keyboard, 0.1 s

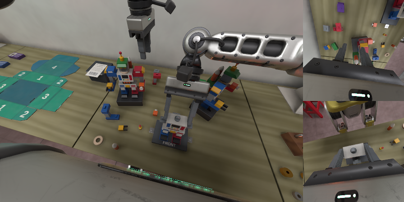R 82 294 149, -15 79 -60, -97 0 25, 63. L -23 216 393, 6 100 -2, -33 1 -94, 41. Base. Head 12 54. Camera 458, 0 81 59, 100 0 0

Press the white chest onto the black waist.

R> z15
